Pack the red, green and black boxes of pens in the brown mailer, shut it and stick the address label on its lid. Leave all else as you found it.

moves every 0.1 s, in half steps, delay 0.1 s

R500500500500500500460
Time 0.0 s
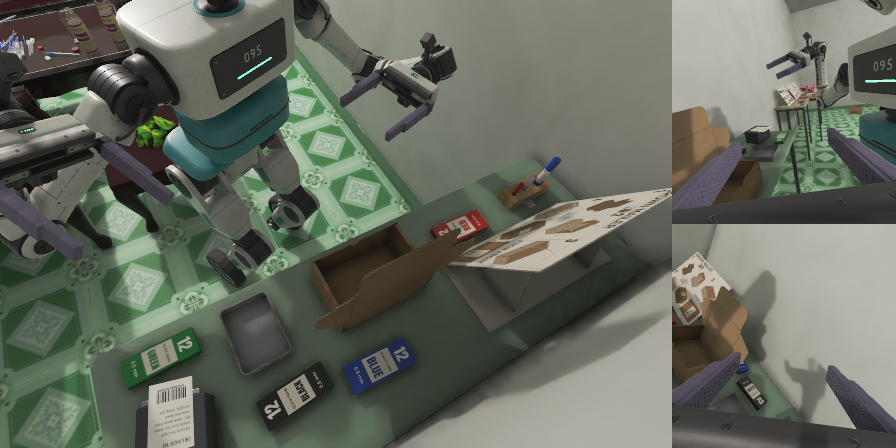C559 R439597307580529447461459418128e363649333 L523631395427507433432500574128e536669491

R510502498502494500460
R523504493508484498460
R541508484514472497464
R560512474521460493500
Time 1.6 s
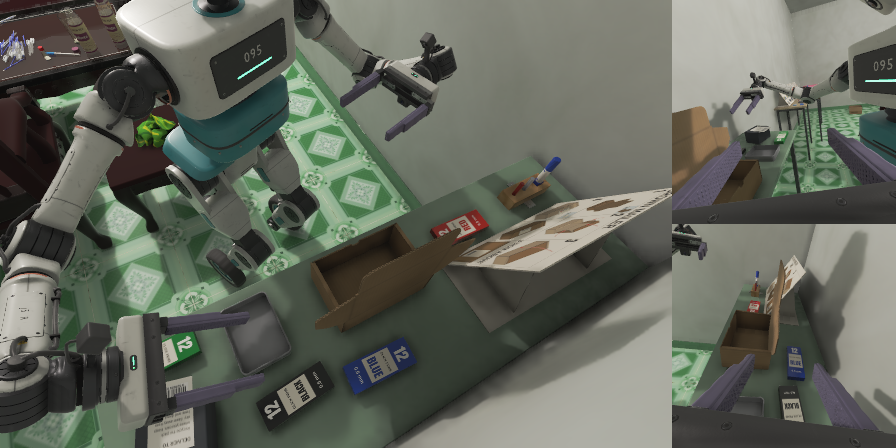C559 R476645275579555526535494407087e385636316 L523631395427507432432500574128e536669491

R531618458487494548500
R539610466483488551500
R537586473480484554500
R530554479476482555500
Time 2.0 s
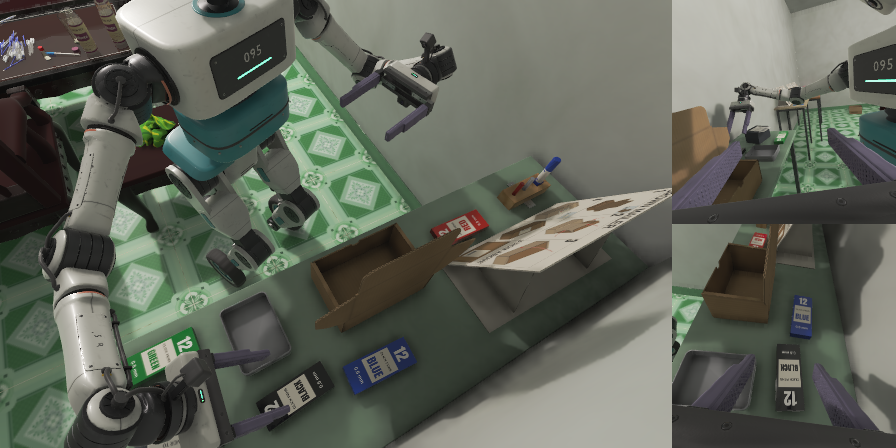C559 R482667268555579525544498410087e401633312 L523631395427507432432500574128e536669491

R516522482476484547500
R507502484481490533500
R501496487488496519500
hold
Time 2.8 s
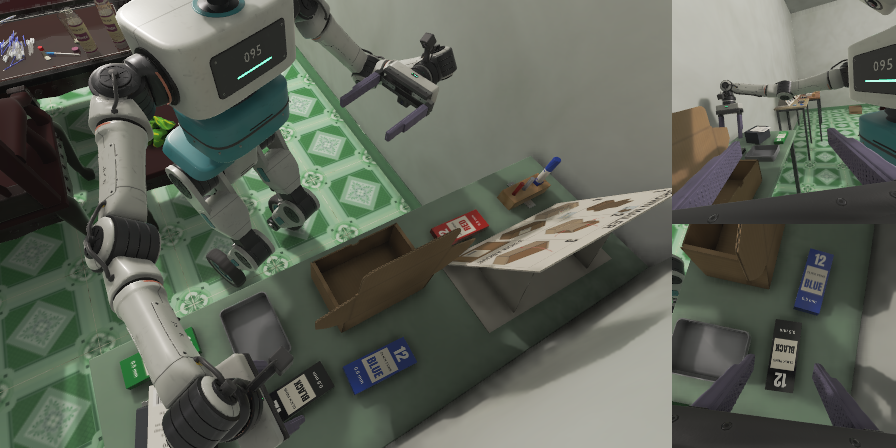C559 R486671264524596516553500415087e424622311 L523631395427507433432500574128e536669491

R505526503
R509548504
R514568507
R516576508
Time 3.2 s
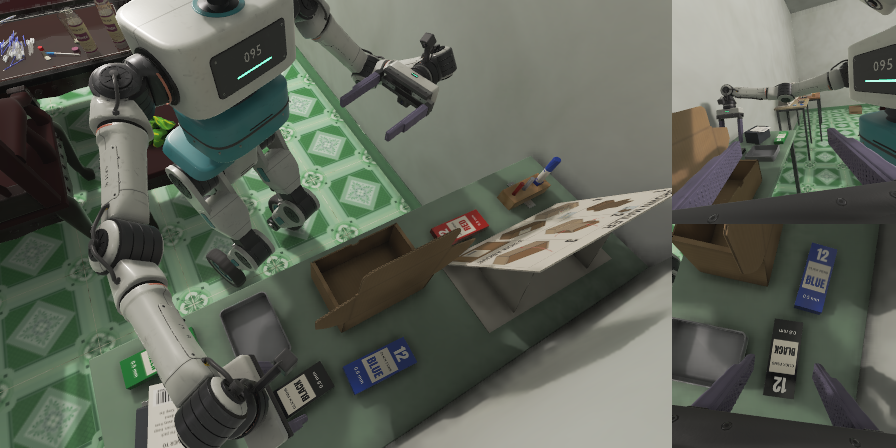C559 R487678264524596516553500415087e424625312 L523631395427507433432500574128e536669491

R514572509
R510558506
R507544504
R505526503
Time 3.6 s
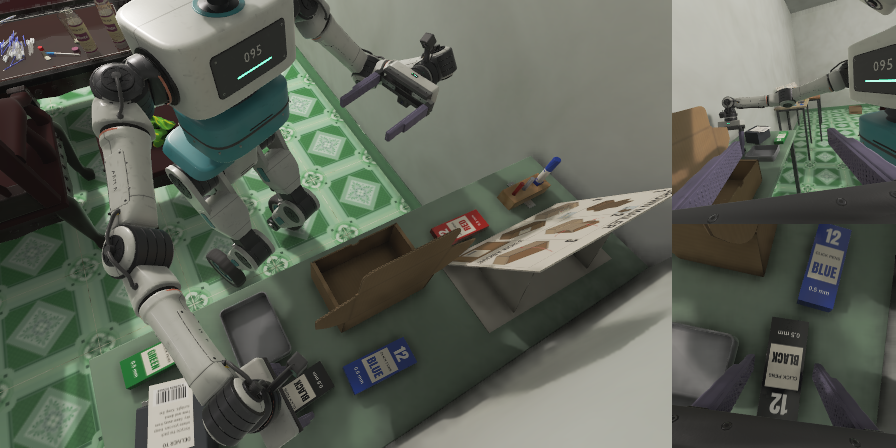C559 R490693266524596516553500415087e426631313 L523631395427507433432500574128e536669491

hold
hold
R500500500500500498468
hold
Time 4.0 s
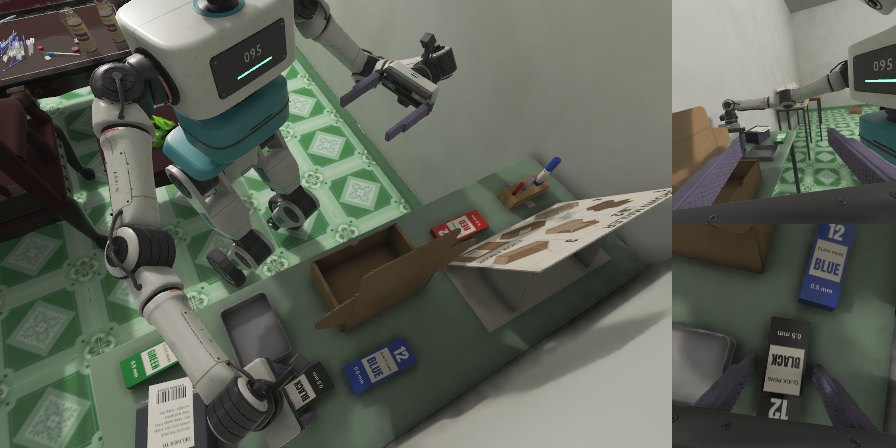C559 R490695266525596516553500415087e426633314 L523631395427507433432500574128e536669491

R500500498
hold
hold
hold
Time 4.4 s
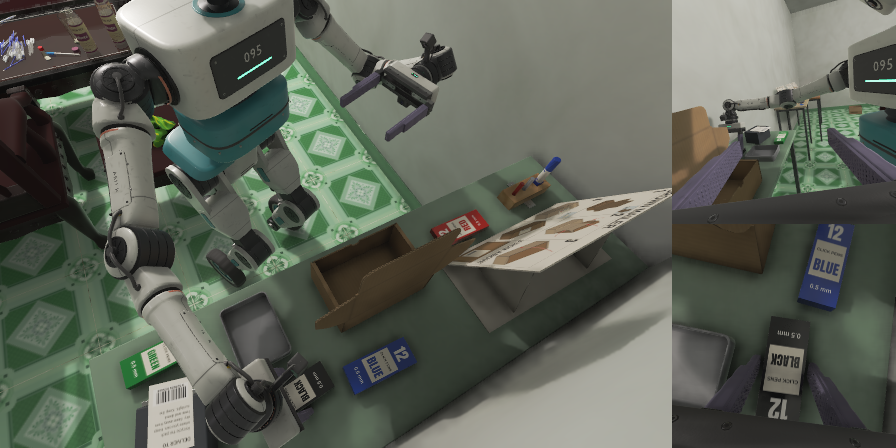C559 R490695266525595516553500415059e425633314 L523631395427507433432500574128e536669491

hold
hold
R500500500500500500497
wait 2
R500480502
R496460507
R479444525
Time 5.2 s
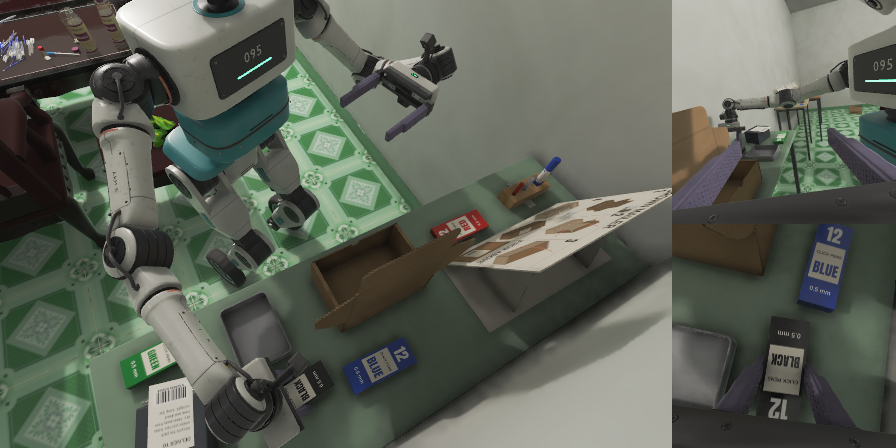C559 R490691267525596516553500415057e424632313 L523631395427507433432500574128e536669491

R462444546500502500500e420520492
R444460567
R436476579
R437484591502502501500
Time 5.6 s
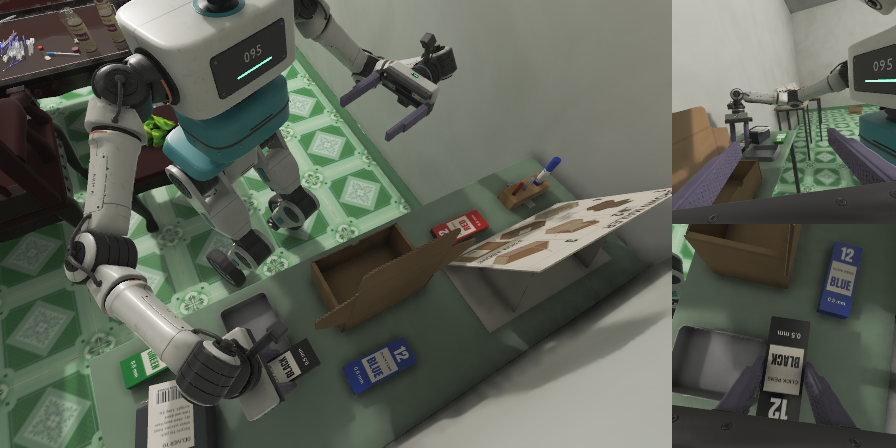C559 R479682280525596514552499415057e403636312 L523631395426507433432500574128e536669491

R445482597
R456480601502502500500
R469478604
R486476608
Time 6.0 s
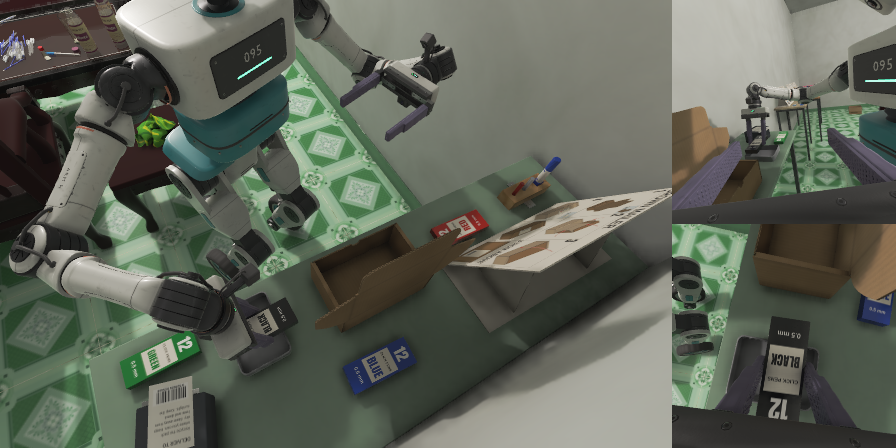C559 R470678298526596513550498414057e387636315 L523631395426507433432500574128e536669491

R501474609504502501500
R511474608
R521472606502502500500
R541474595502502500500
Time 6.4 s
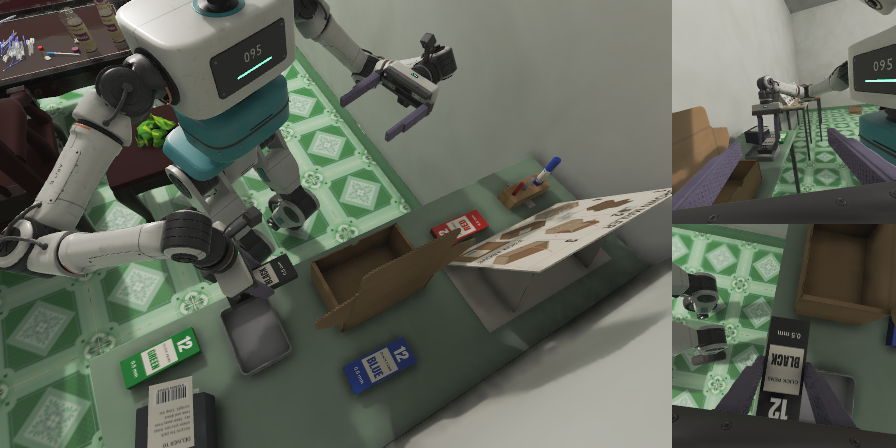C559 R471672324526596513549499413057e384634315 L523631395426507433432500574128e536669491

R560476582
R583482556e610518488
R600486530502502500500e611502490
R608490503e611496499
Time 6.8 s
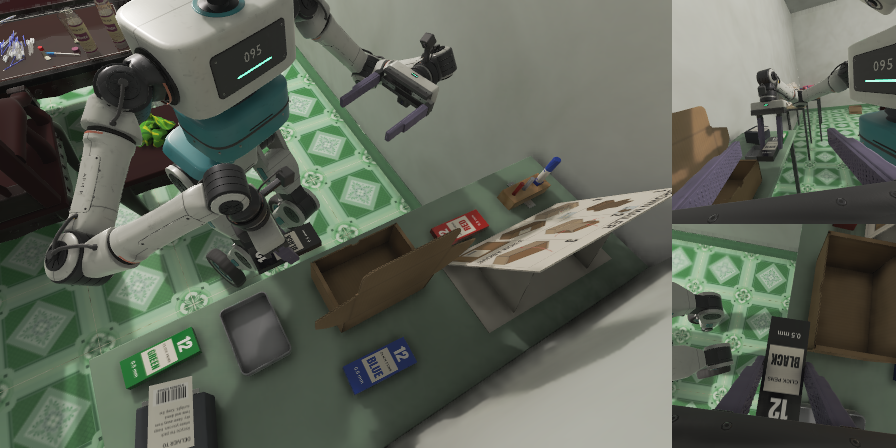C559 R485668336525596514548500413057e400638313 L523631395427507433432500574128e536669491

R610494488
R608498481
R608500477
R603500476500502498500
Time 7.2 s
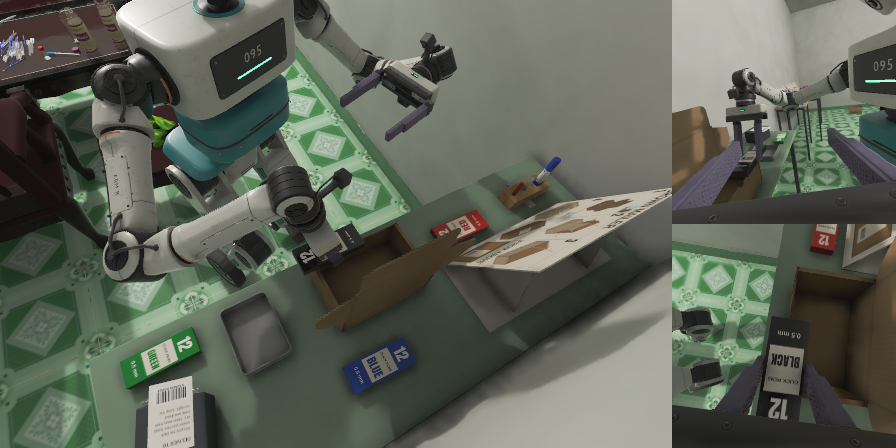C559 R512667334525596514548501412057e428636315 L523631395427507433432500574128e536669491

R595498478
R574498481
R550500486
R527500492
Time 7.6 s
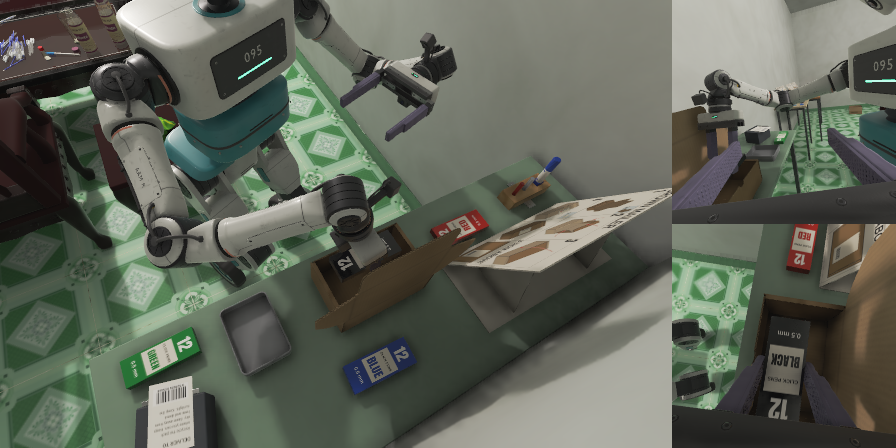C559 R527667330525596514547501412057e440633319 L523631395427507433432500574128e536669491

hold
hold
hold
R500500498
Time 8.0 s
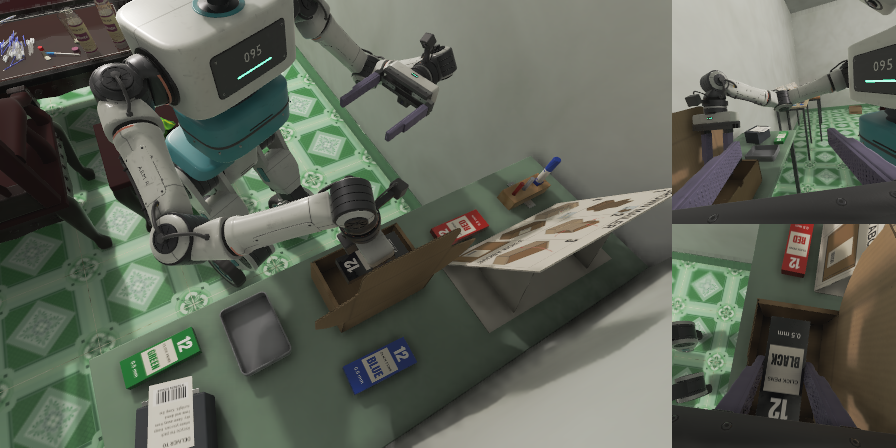C559 R529667330526596514547500412057e442632320 L523631395427507433432500574128e536669491

R500502498
R500518498
R500540498
R500566498
R501582498500502500500
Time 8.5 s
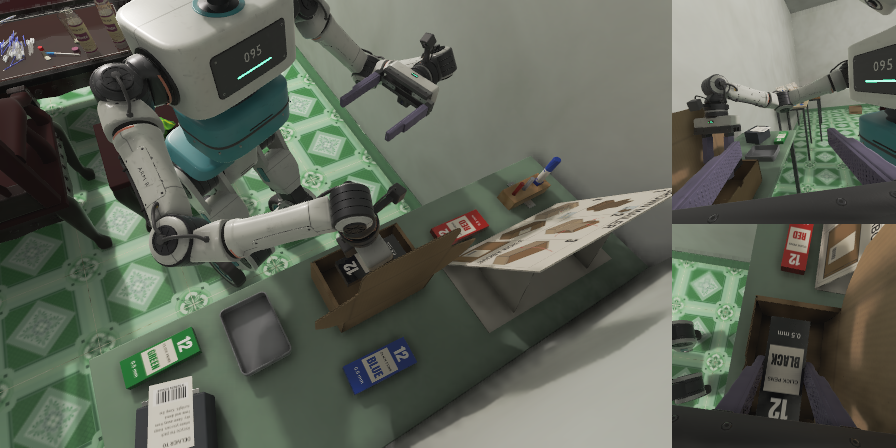C559 R529671329526596514547500412057e441634320 L523631395427507433432500574128e536669491

R500584500
R500574498
R500558498
R500542500498500500515
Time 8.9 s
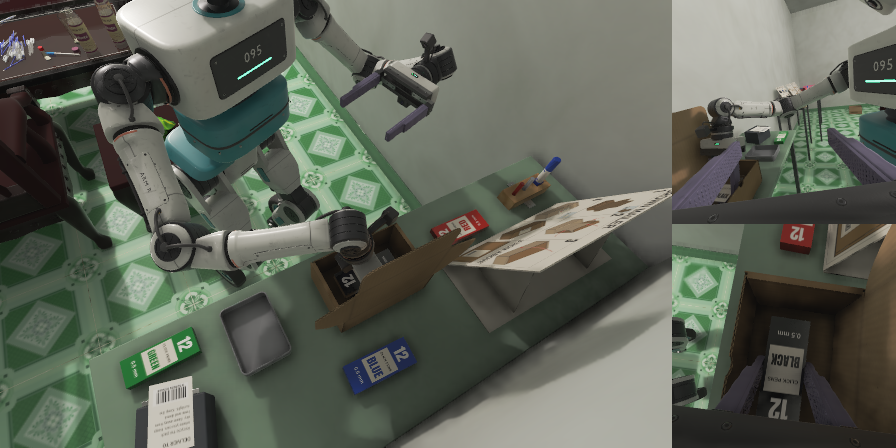C559 R529689329526596514546500411057e438641322 L523631395427507433432500574128e536669491

R500520500
hold
hold
R500500500
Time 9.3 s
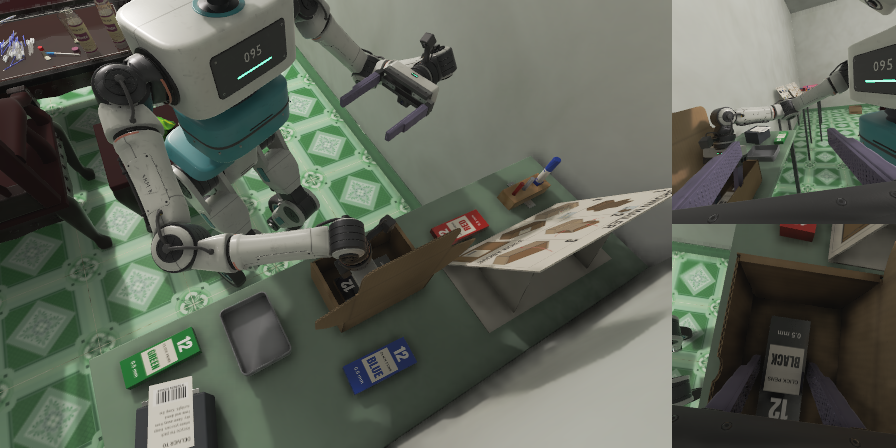C559 R529694329526596513546500411072e438643322 L523631395427507433432500574128e536669491

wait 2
R500482500
R500462500
R500438500
R500422500
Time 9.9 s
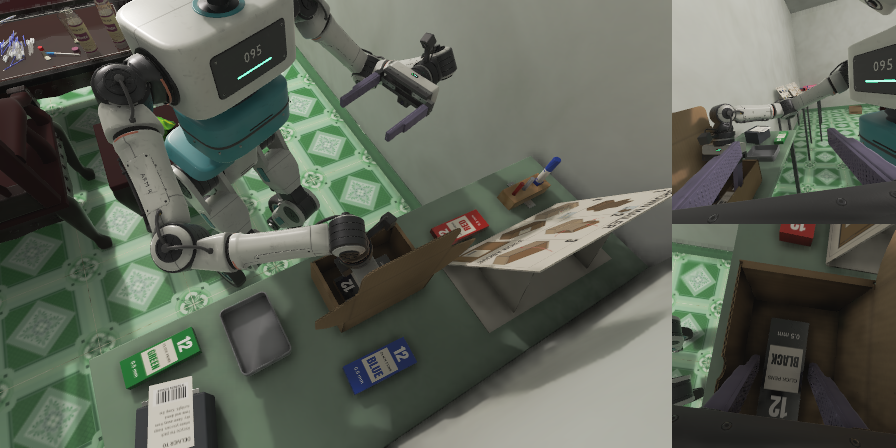C559 R529689329526596513546500411072e439640321 L523631395427507433432500574128e536669491

R499410502e513468495
R493410512
R478428538
R463450562
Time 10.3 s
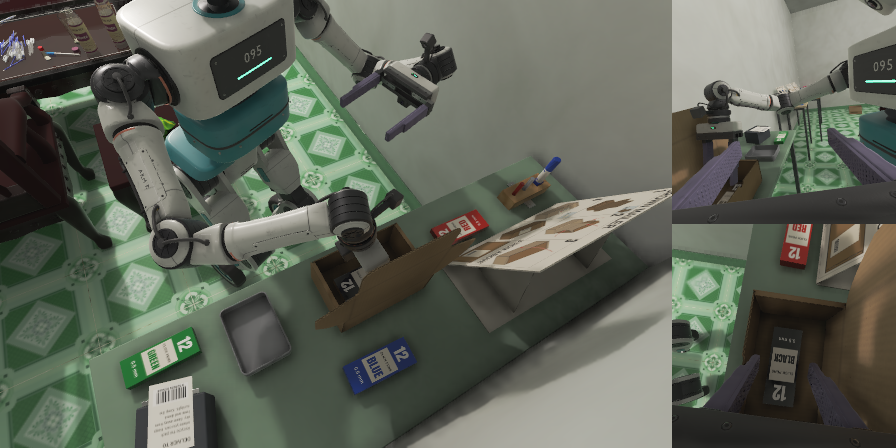C559 R528672330526596513546500411072e441635320 L523631395427507433432500574128e536669491

R452472565
R449486555502500500500e465496484
R456498541e465494484
R470504528e477500491
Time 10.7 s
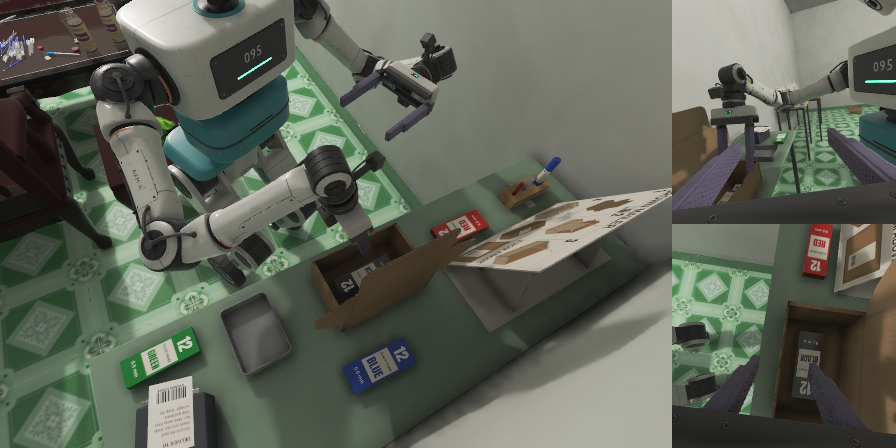C559 R519664343527596513546499411072e436634318 L523631395426507433432500574128e536669491

R485506516
R495504505
hold
hold
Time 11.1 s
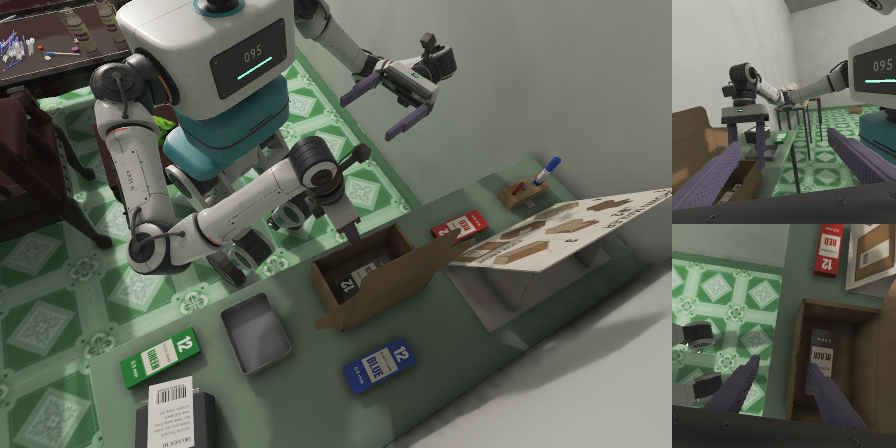C559 R515665347526596513546500411072e433634316 L523631395427507433432500574128e536669491

B500500499
B503500491
B509500476
R500500498 B516499459
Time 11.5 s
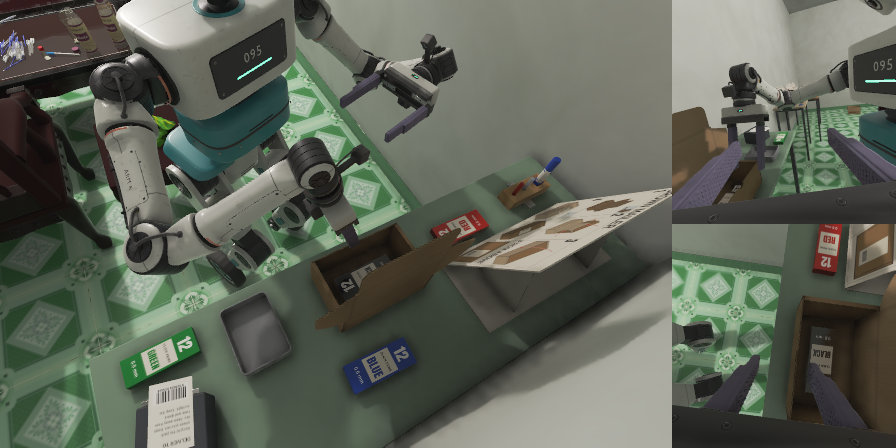C559 R514665345527596513545500410072e432634316 L522631393425507434434501575128e536669489

R499502496 B521499445
L499500496 B523499437
B524499433
B524498435
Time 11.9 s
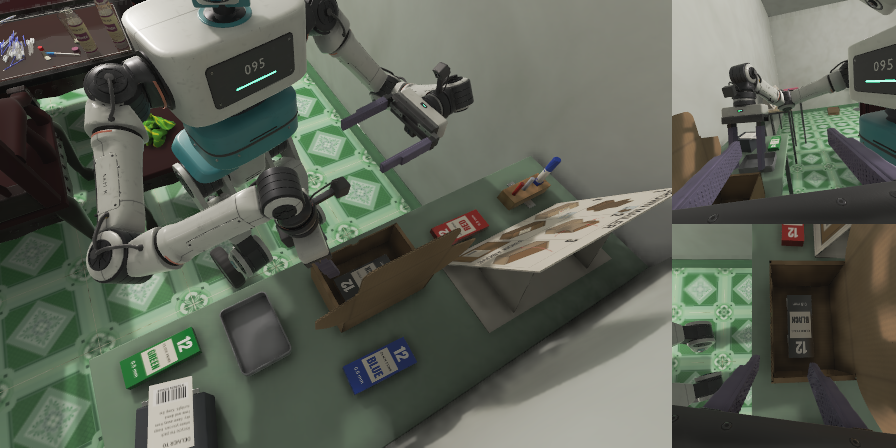C559 R501665324529596507526500404072e414634312 L519631370414507450450500586128e552669460

B522499441
B518499452
R500498502 B512499466
B506500483
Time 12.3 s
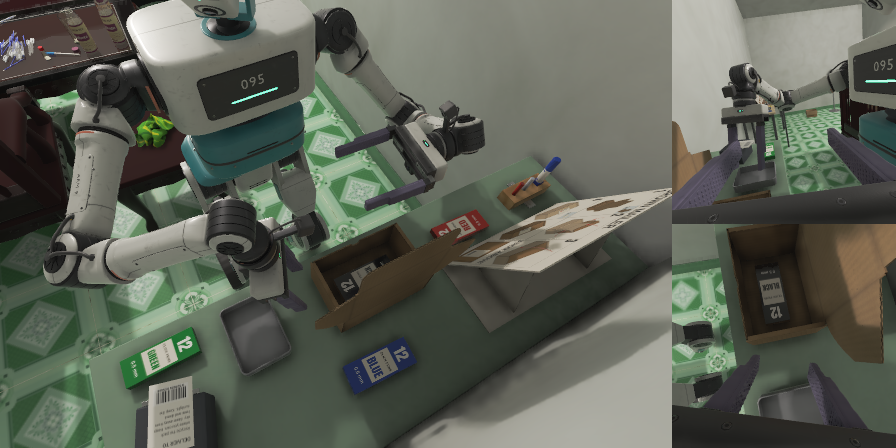C559 R488665309529596503512500401072e401634311 L513631352407507463463500593128e559669436

R502498501 L501500504
hold
hold
hold
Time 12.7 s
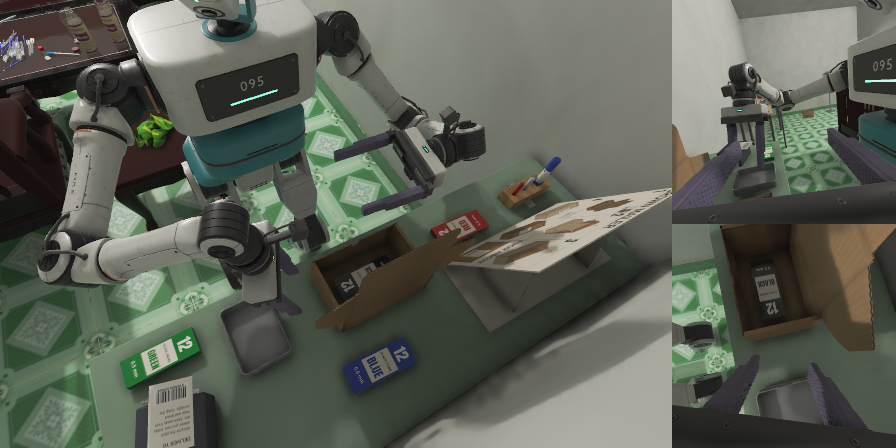C559 R488665309529596503511500401072e401634311 L513631352407507464464500593128e560669436

hold
hold
R496488482499510496500 L494486501509504502460
R491474461500524492500 L488470503518508506460
R486460440499536486500 L483452506531514509460
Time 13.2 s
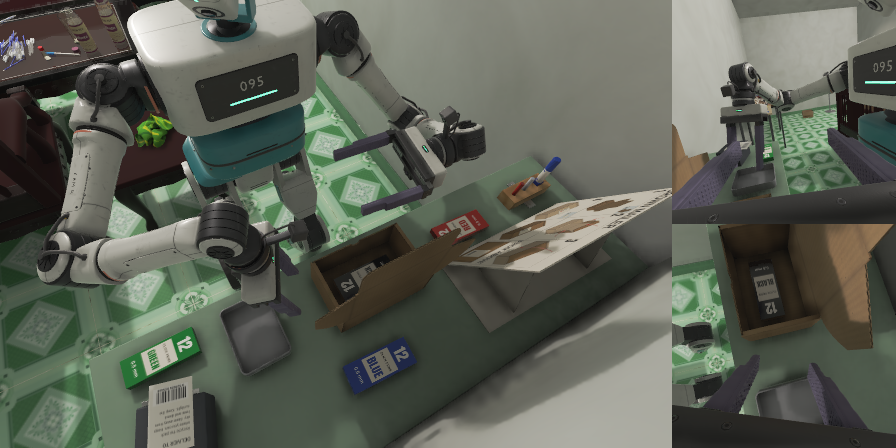C559 R487664308530595502508499400072e400633311 L512630352407507465465498594128e560668435

R483454428498542484500 L478438509544518510470
R483458438499536486500 L474428510553518508500
R488470456500526490500 L469426509559516505500
R494484477499514494500 L470432503563510497500
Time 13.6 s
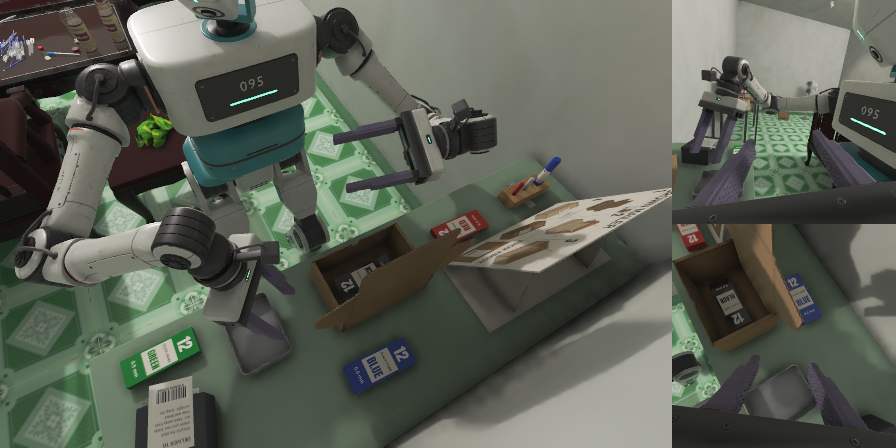C559 R484655294539592492481500402072e393631310 L508617354403510479477467592086e566659425

L468440495564504493500
R500500500500500500500 L467452483565494487500
L469466472564486483500
L472488468562478477500
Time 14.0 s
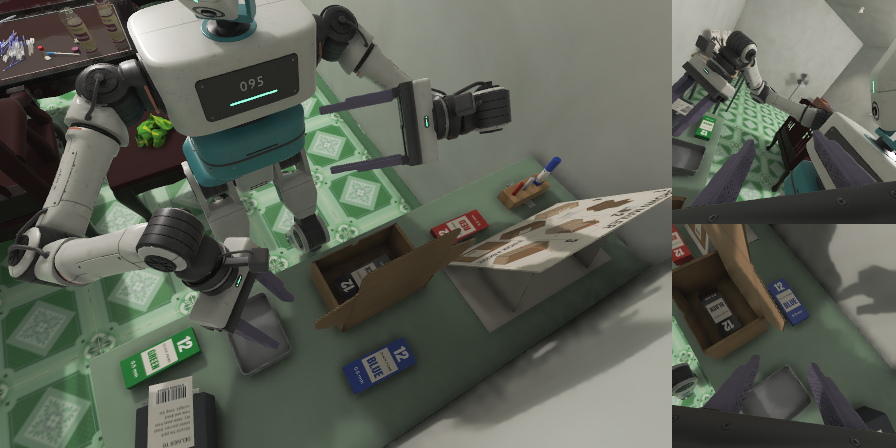C559 R483653291541591489474500403072e392630310 L501604352403522490477429567086e571641413

L478508468560472474500
L492526475559466472500
L507540486559462472500
L522552497558460474500
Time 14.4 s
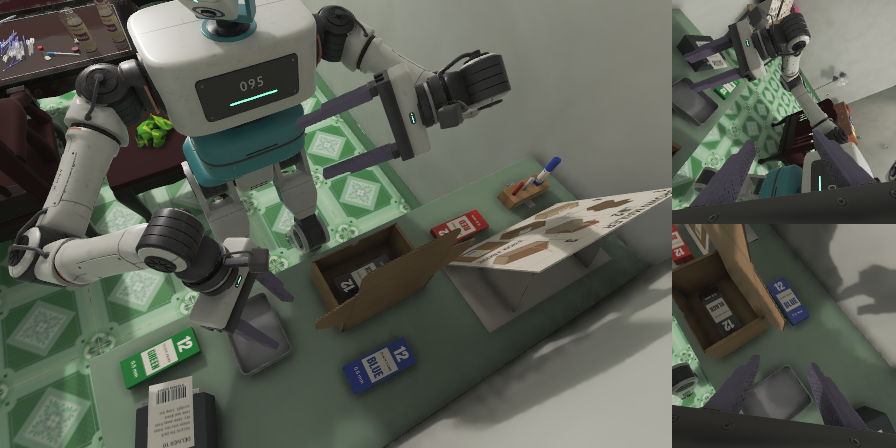C559 R483653291541591489475500403072e392630310 L496606346413548487450415516086e574622408

L534560504558458476500
L547564507556456477500
L556566511552454477500
L566568511550452476500
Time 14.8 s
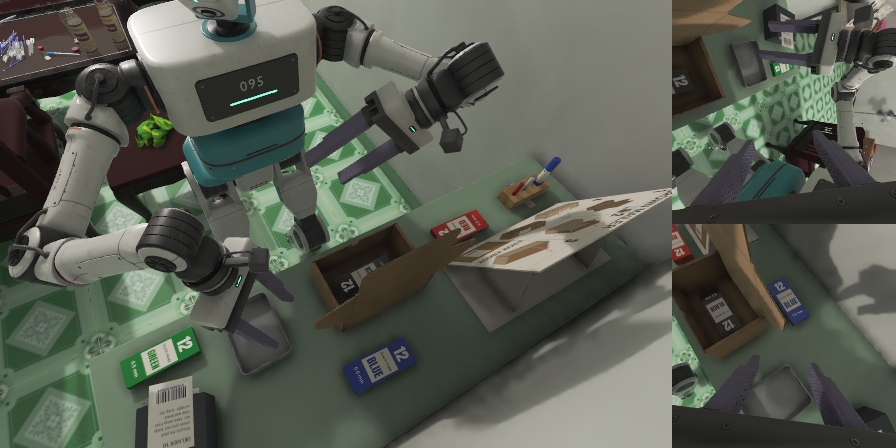C559 R483653291541591489475500403072e392630310 L503617346427567487439427469086e576617411

L573570512546450477500
L580572510542448478500
L588572508540448476500
L596570506535446475500
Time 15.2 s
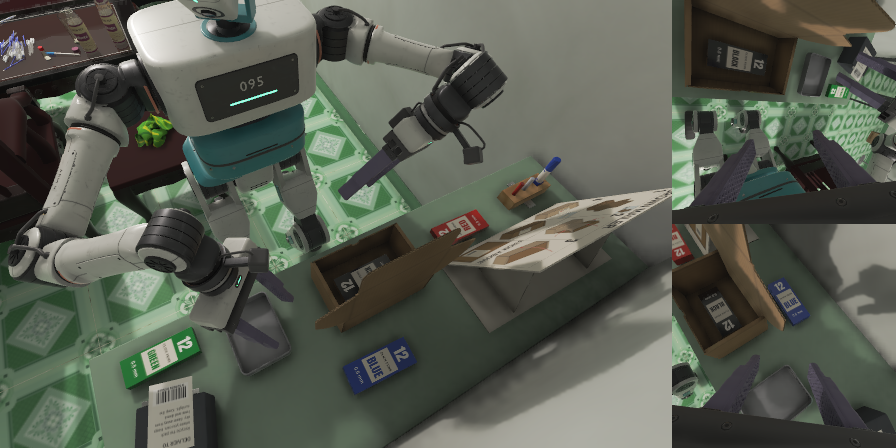C559 R483653291541591489475500403072e392630310 L521635349446584489452459422086e580613419

L600570507530446472500
L605568510526448471500
L609566511522450470500
L614564514520452471500
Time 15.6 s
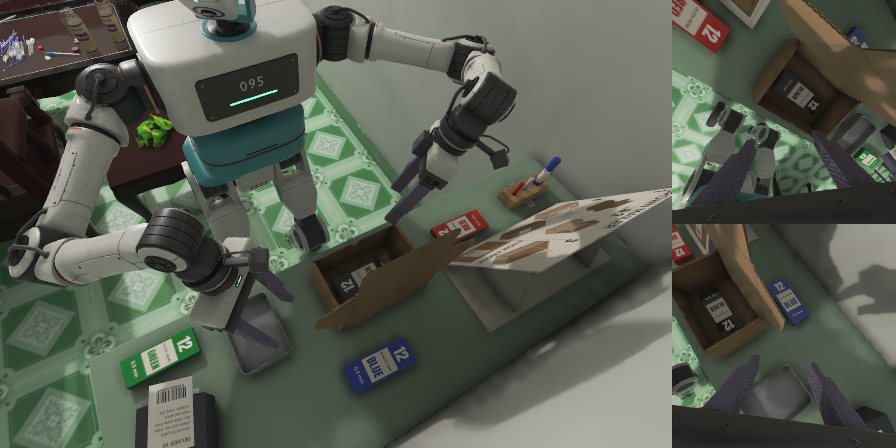C559 R483653291541591489475500403072e392630310 L540648351465593491479483404086e581613424

L615562518517452469500
L619556523517454467500
L620550529515456466500
L615544533513460466500
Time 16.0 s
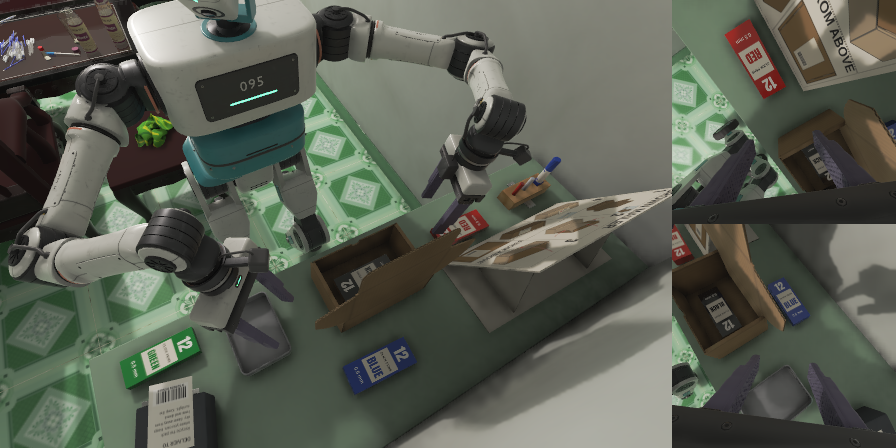C559 R483653291541591489475500403072e392630310 L569663355493600498517499401086e583614430

L605538535511464469500
L581526530509472475500
L555516524506482482500
L527508512504492489500
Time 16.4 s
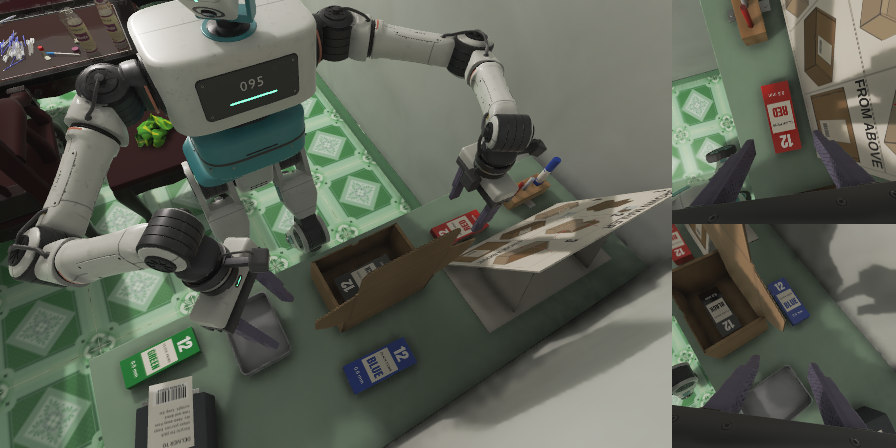C559 R483653291541591489475500403072e392630310 L588670362511599505539501408086e583614432

L509502504
hold
hold
L500516498500500500500
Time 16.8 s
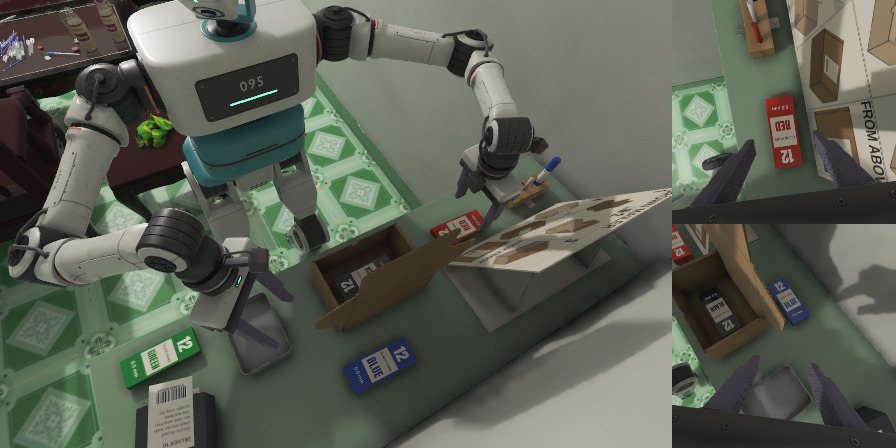C559 R483653291541591489475500403072e392630310 L592671363516598507542500409086e583615433

L500536500
L502560501
L505572503
L505574503
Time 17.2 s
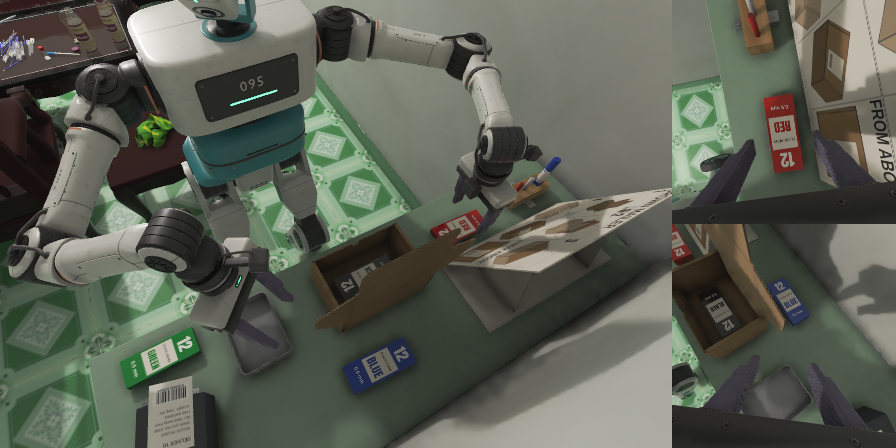C559 R483653291541591489475500403072e392630310 L592678364516598508543500410086e583617433

L507566503
L504552501
L502538501
L502520500
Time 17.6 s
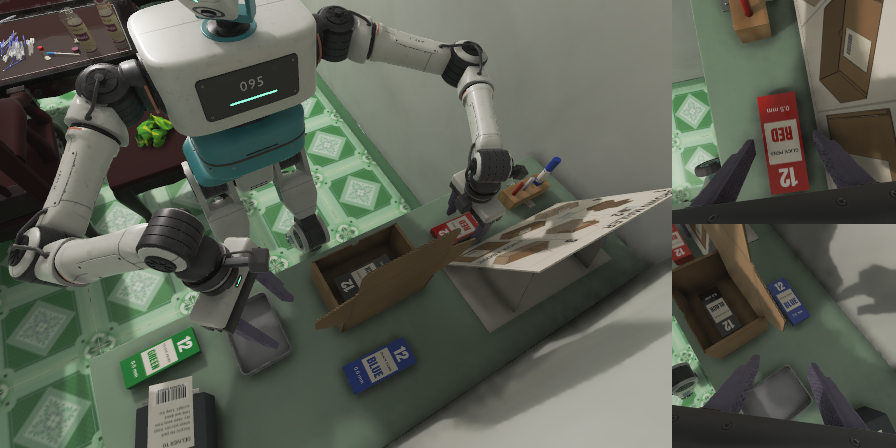C559 R483653291541591489475500403072e392630310 L593692364516598508543500409086e583622434

hold
hold
L500498500500498500468
hold
